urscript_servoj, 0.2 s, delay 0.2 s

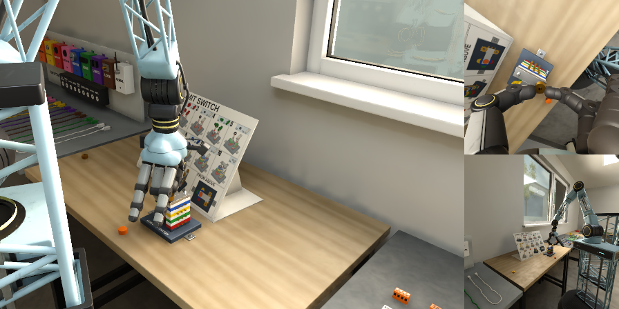R joints 107 24 46 140 -38 28 -170, 225 -373 117, 0 0 -100, -77 63 0, 14, tips 0 -22 158, 30 122 159, 0 15 159, -30 119 162. Torso joints 550. Camera -610 -166 636, 83 -37 -43, -39 -92 3
servoj([1.8633, 0.4131, 0.7958, 2.4451, -0.6644, 0.4882, -2.9613])
rq_move(231)
set_thumb([0.000, -0.022, 0.158])
set_index([0.030, 0.122, 0.159])
set_middle([0.000, 0.015, 0.159])
set_ring([-0.030, 0.119, 0.162])
set_torso([0.550])

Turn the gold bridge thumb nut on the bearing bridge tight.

servoj([1.7377, 0.3697, 0.6517, 2.4460, -0.5337, 0.4505, -2.5255])
rq_move(255)
set_thumb([0.000, -0.014, 0.154])
set_index([0.030, 0.109, 0.169])
set_middle([0.000, 0.003, 0.153])
set_ring([-0.030, 0.109, 0.169])
